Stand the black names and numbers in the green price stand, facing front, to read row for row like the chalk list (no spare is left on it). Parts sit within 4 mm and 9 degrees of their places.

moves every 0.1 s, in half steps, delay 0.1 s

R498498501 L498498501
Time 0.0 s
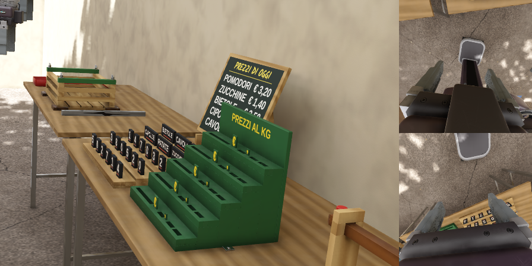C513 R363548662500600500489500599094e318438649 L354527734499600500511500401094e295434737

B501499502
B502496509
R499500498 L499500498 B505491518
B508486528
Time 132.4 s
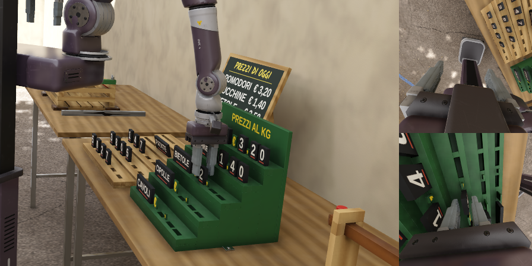C513 R512605589500600500408500462028e490482597 L377527708500600499593500463094e346434658

R478440523
R456452548
R440476571
R432498582
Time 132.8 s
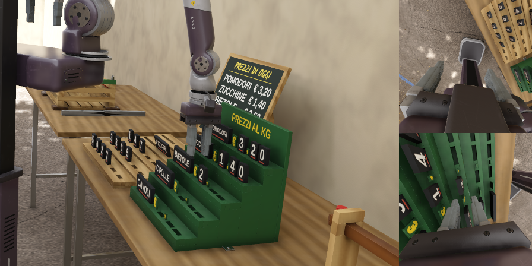C513 R507594596501600499407500462028e484471602 L376527708500600499593500463094e346434658

R430512587
R429516591e480506562 Le500502500
R433518594e472512570 Le498502501
R435518595e477514576
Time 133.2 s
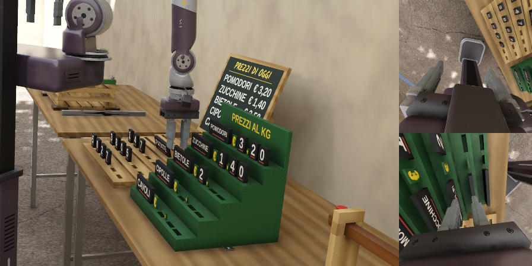C513 R493596616500600500407500462028e480469614 L377527708500600499593500463094e346435658

R438518596e469516578 Le499500498
R441518597e452520579 Le500498500
R446516599501498502500
R448514603
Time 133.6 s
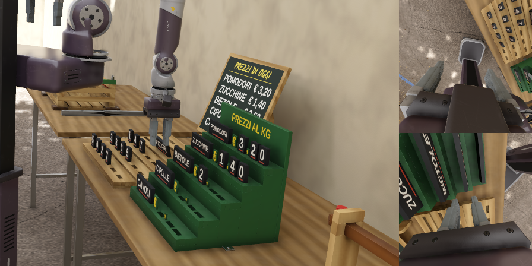C513 R480601636500600499408500462028e475473632 L376527708500600499593500463094e346435658

R450512604
R450514604
R453514605
R455514604
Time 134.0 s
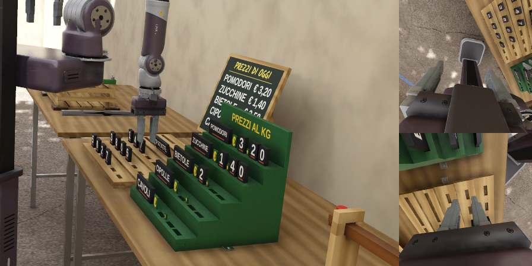C513 R469605658501600499408500461028e465477651 L376527709500600499593500463094e346435658

R453516605
R453520605
R455526604
R457534599
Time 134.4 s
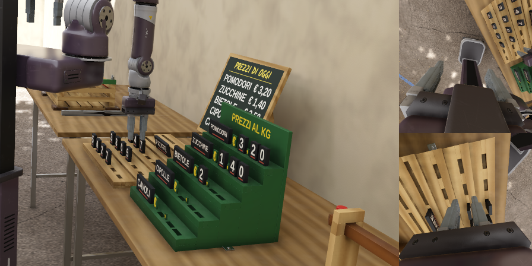C513 R460609679501600499408500461028e457481671 L376527709500600499593500463094e346435658

R467550577
R479564551
R490556526
R498540510
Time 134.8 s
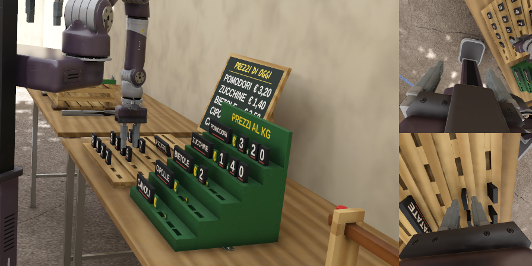C513 R454621693501600499408500461028e451492686 L376527709500600499593500463094e346435658

R499522503503500501500
R500508500
hold
hold
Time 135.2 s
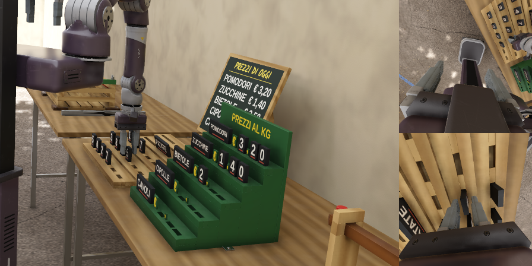C513 R453626694500600500408500461028e451498685 L376527709500600499593500463094e345435658

hold
hold
hold
R501498497
hold
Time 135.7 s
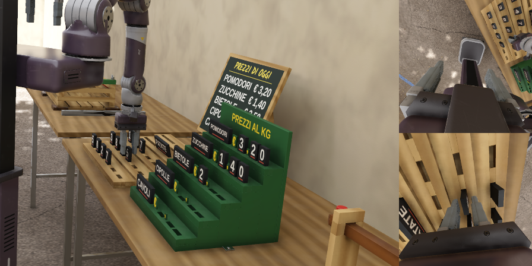C513 R454626694500600500408500461028e451498685 L376527709500600499593500463094e346435658

hold
R499500498500500500472
hold
R499498498
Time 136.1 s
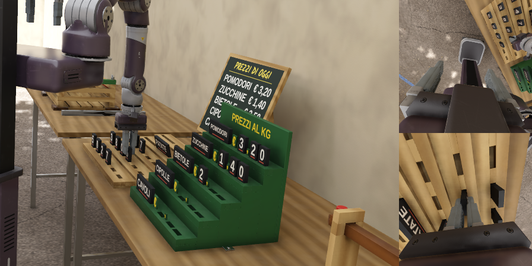C513 R454626694500600500408500461009e451498685 L376527709500600499593500463094e346435658

hold
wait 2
R499494498
R499474498
R500452496
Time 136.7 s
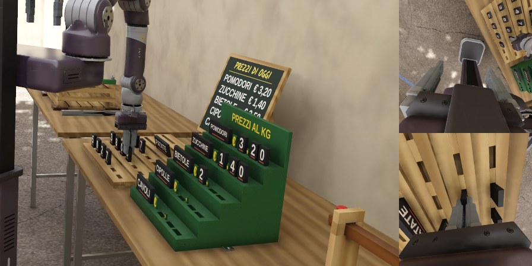C513 R454625694500600500408500461009e451498685 L376527709500600499593500463094e346435658

R509444472
R519444441
R528452417
R533464404
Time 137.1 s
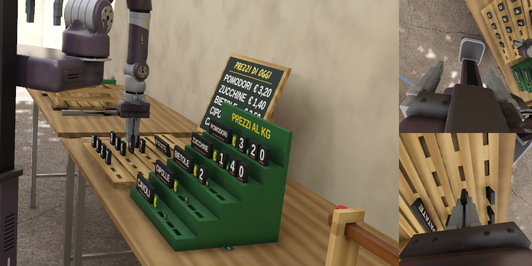C513 R457613686500600501408500461009e453487678 L376527709500600499593500463094e346435658

R536470400
R538470399
R540470399
R541470400
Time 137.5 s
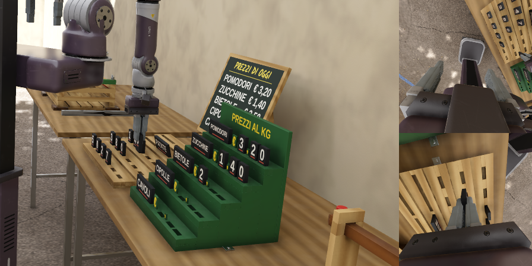C513 R465605666499600501408500461009e458479658 L376527709500600499593500463094e346435658

R542470400
R543470401
R544470403e554466445 Le499500498
R547472404497500497500e565466449 Le498500496
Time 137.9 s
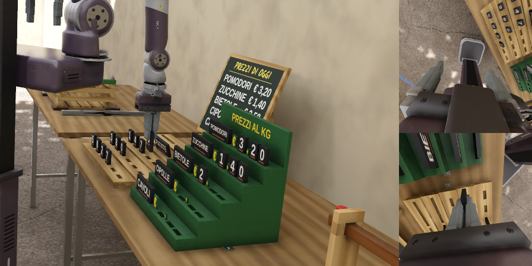C513 R475598646499600501408500461009e462473639 L376527708500600499593500463094e346435658

R549472405e550470440
R548472408e529474434
R547470406e520478434
R552468406e513480437
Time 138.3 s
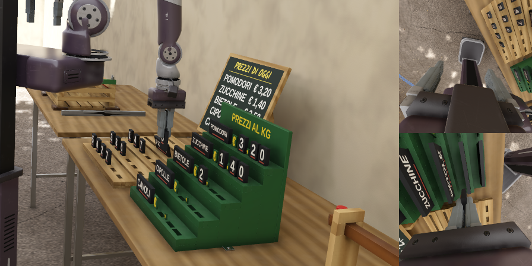C513 R485592626500600501408501461009e469466625 L376527709500600499593500463094e346435658

R557466408
R555468409
R556468411
R557464413
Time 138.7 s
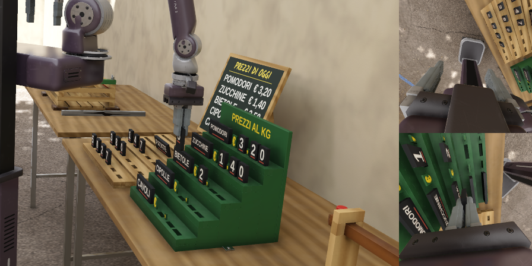C513 R498585607500600501408501461009e471463612 L376527708500600499593500463094e346434658

R557464413
R557466413
R556476415
R551490420
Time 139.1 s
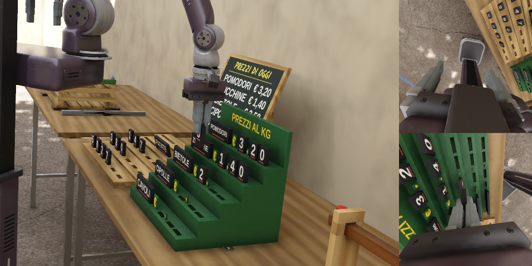C513 R510578588500600501408500461009e473462603 L376527708500600499593500463094e346434658

R543524435
R531564453
R518588472
R509592485
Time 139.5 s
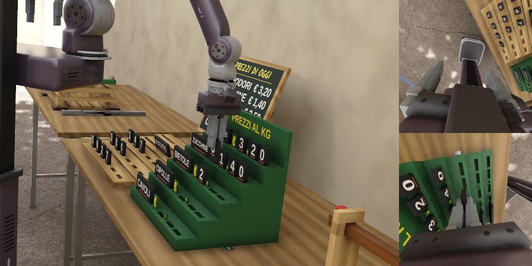C513 R518587576499600501408500461009e480470594 L376527708500600499593500463094e346434658

R502570495
R497546499
R496522502
hold
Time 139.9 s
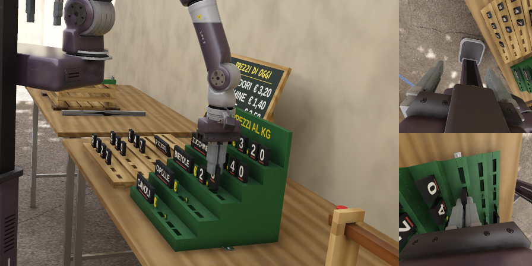C513 R519600574500600500408500461009e486482590 L377527708500600499593500463094e346434658

R498500501
hold
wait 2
R496498502
R495498504
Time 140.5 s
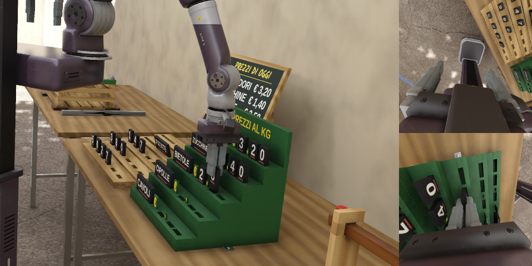C513 R519601574500600500408500461009e486483590 L376527708500600499593500463094e346434658

hold
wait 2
R500500500
R500504500
R498508501
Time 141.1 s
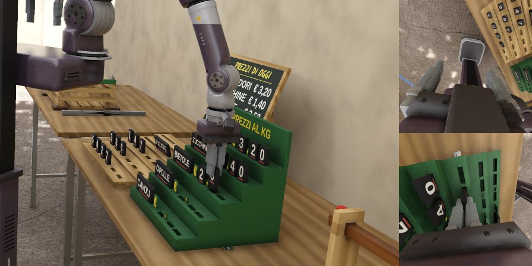C513 R519601575500600500408500461009e486483590 L376527708500600499593500463094e346434658

R497510499
R497510499
R498510501500502500500
R498508501
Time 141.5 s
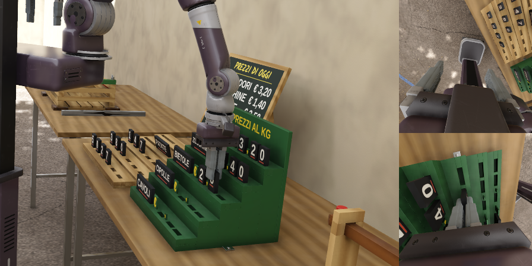C513 R519604574500600500408500461009e487485590 L376527708500600499593500463094e346434658

R498508501
R498508501
R499504503
hold
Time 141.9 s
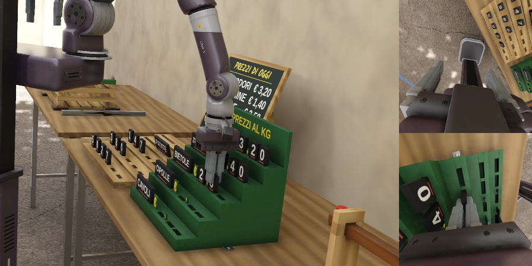C513 R519606574500600500408500462009e487487590 L376527708500600499593500463094e346434658

R498502501
hold
R498498501
hold
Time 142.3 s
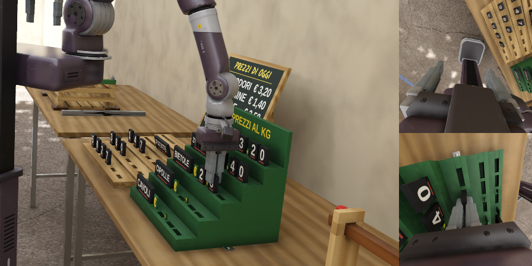C513 R519606574500600500408500462009e488487590 L376527708500600499593500463094e346434658

hold
hold
R498498501500500500519
hold
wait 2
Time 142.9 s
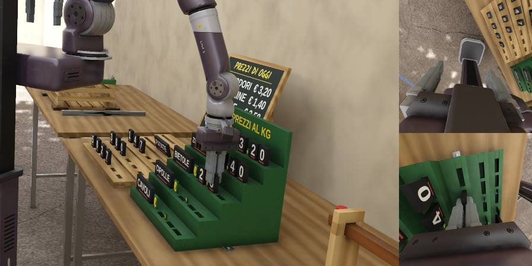C513 R519606574500600500408500462009e487487590 L376527708500600499593500463094e346434658

hold
hold
hold
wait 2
R498482501
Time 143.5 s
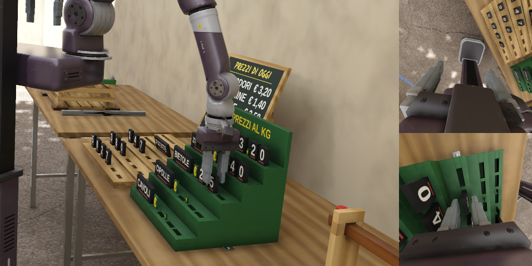C513 R519606574500600500408500462028e488487590 L376527708500600499593500463094e346434658

R497460503
R486454517
R468464541
R452478563
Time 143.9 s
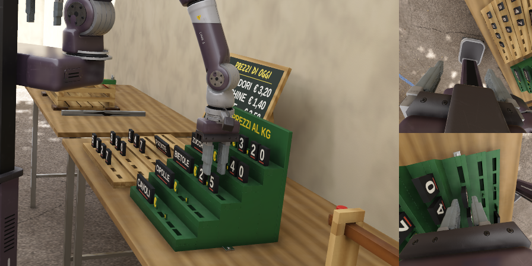C513 R518599576500600500407500462028e485481591 L377527708500600499593500463094e346434658

R440492580
R435500589
R434506591
R434508591
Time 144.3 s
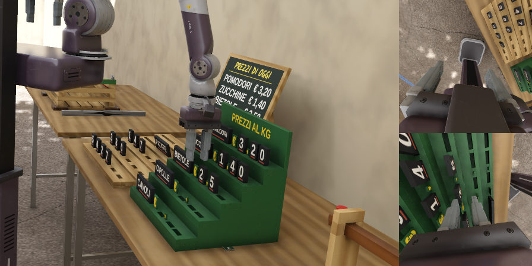C513 R506597592500600500408500462028e481474601 L376527708500600499593500463094e346434658

R435508595
R438508596
R438508596e468502569 Le500498500
R442508599e449508571 Le502498499
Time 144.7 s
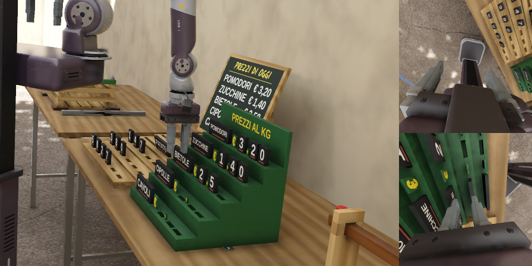C513 R493598612500600500407500462028e479472614 L376527708500600499593500463094e346434658

R444506600e445510573 Le500498500
R444506600e456508573
R447506601e464508576
R448508603e457510570 Le500500500
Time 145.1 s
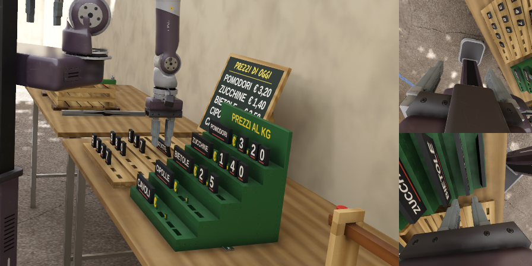C513 R481600633500600499408500462028e468473630 L376527709500600499593500463094e346434658

R450508604e454512569
R451506606e457512565 Le500500500
R449506605503498501500
R449506605
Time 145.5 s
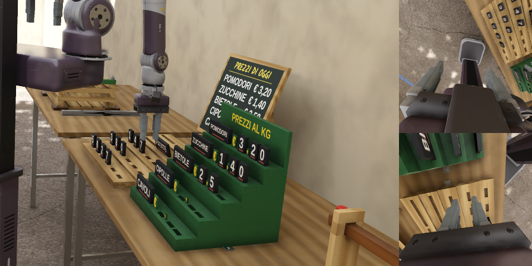C513 R471602655501600499408500462028e459476645 L376527709500600499593500463094e346434658

R451506606
R451506606
R451506606503500503500
R452510603
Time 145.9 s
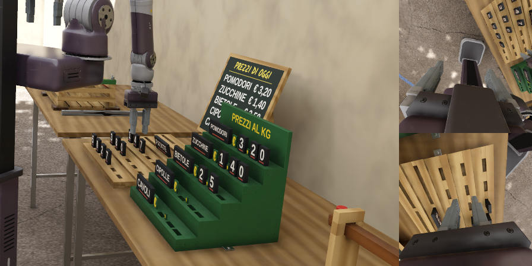C513 R461603677501600499408500461028e451479658 L376527709500600499593500463094e346434658

R452516603
R454528598
R457542594
R467562572
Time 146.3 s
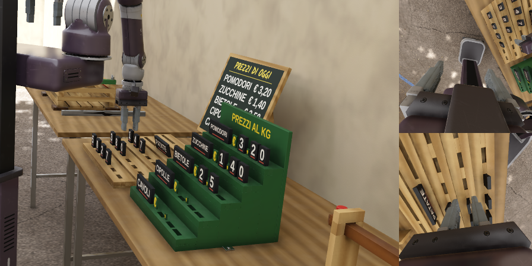C513 R452607699501600499408500461028e444486670 L376527709500600499593500463094e346434658

R479578545
R489570520
R498548505
R500526500
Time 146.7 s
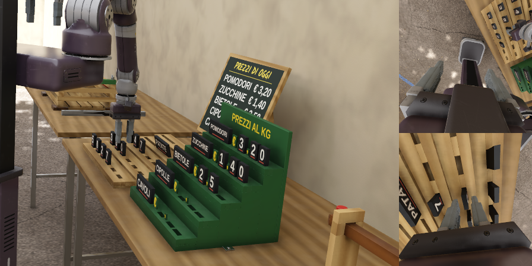C513 R447622710500600499408500461028e441502679 L376527709500600499593500463094e346434658

hold
hold
hold
hold
hold
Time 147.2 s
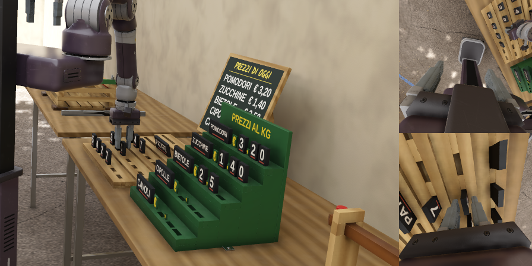C513 R447626710500600500408500461028e441505680 L376527709500600499593500463094e346434658

R501500497
hold
R501498497
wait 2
R499498498500500500472
hold
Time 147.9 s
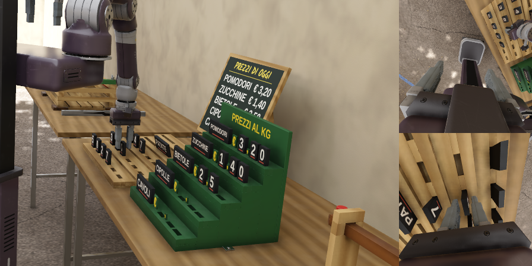C513 R447626710500600500408500461028e442505679 L376527709500600499593500463094e346434658

hold
hold
hold
R501496497
R501486497
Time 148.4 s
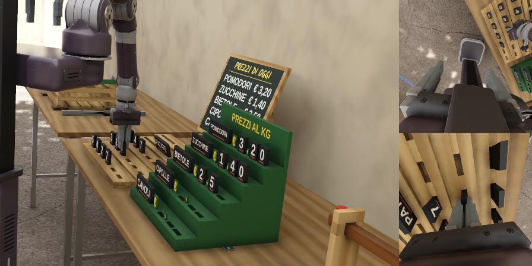C513 R447626710500600500408500461009e442505679 L376527709500600499593500463094e346434658

R499460498
R499432498
R500408496
R501394493
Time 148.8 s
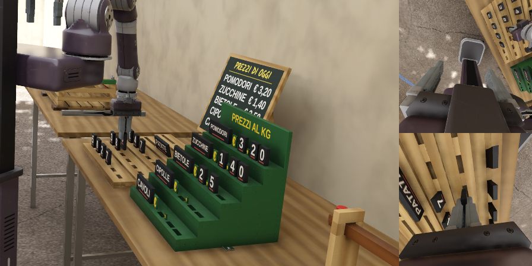C513 R447615710500600500408500461009e441498678 L376527709500600499593500463094e346434658

R504390489
R508390488
R513388485
R522396475
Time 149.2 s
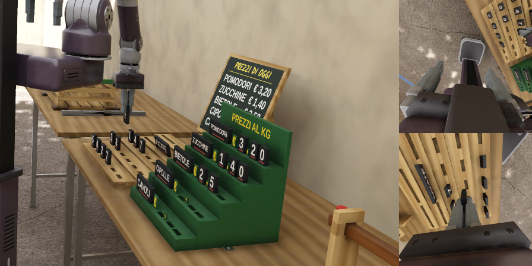C513 R449592708500600501408500461009e441479669 L376527709500600499593500463094e346434658

R535414462
R549436447
R562466434
R574490425
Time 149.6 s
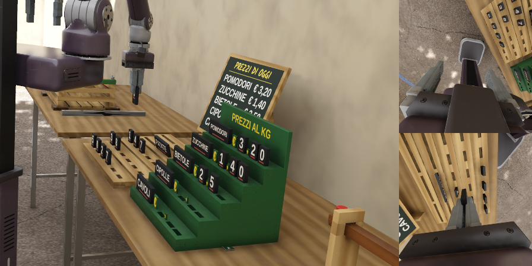C513 R457575699500600501408500461009e442465657 L376527709500600499593500463094e346434658

R578498421
R579498418
R579498418e537488466
R579498418e539490469 Le500498500
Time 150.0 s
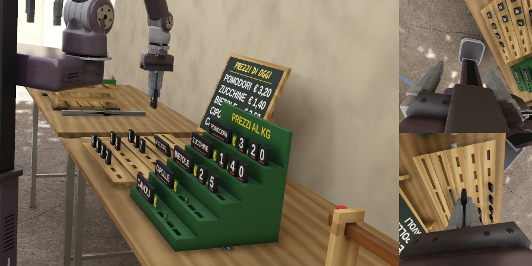C513 R474574682499600501408499461009e449461648 L376527709500600499593500463094e346434658

R580498420
R579500418
R579498418
R577498419
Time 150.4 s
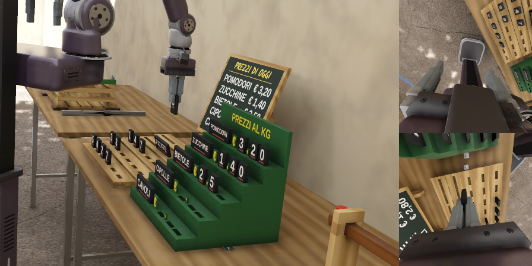C513 R491574665499600501408499461009e458460640 L376527709500600499593500463094e346434658

R577496417
R572496412
R566496409
R560498405
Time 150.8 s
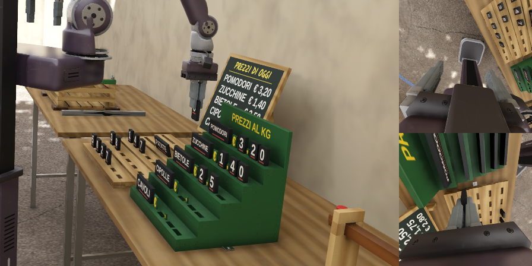C513 R507574647499600501408499461009e466461632 L376527709500600499593500463094e346434658

R554498401
R549496399
R543496395
R535498394497500497500
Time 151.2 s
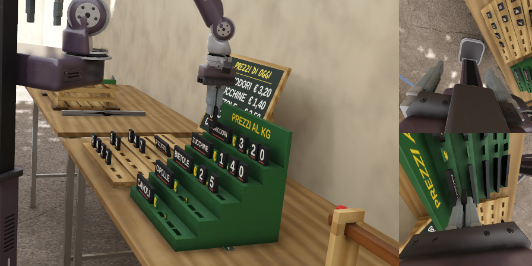C513 R518574626499600501408499461009e472462623 L377527708500600499593500463094e346434658

R528496393
R520496390
R513496389
R507498389
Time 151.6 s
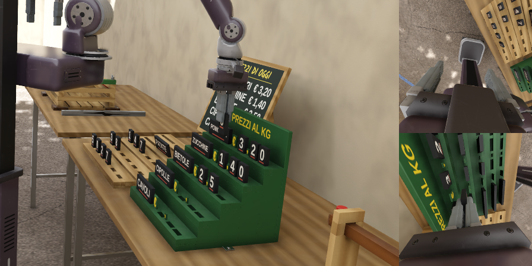C513 R524573602500600501408500461009e476464611 L377527708500600499593500463094e346434658

R502498387
R498500389
R497508392
R497528402
